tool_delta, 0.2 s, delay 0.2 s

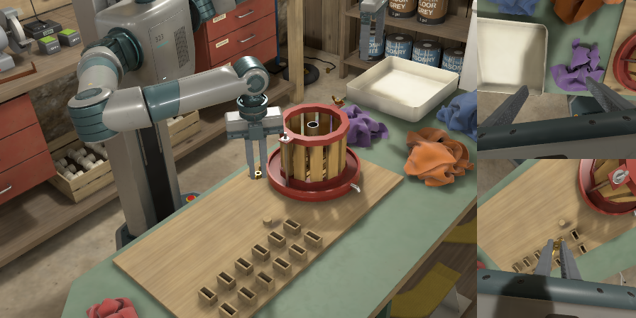R -17 761 1007, 0 100 0, 100 0 8, 16. L 369 710 1562, 0 100 0, -51 0 -86, 128. Base. Camera 967, -5 58 81, 100 9 0

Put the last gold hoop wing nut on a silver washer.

R593557449500500456484 L500500500 B500500500
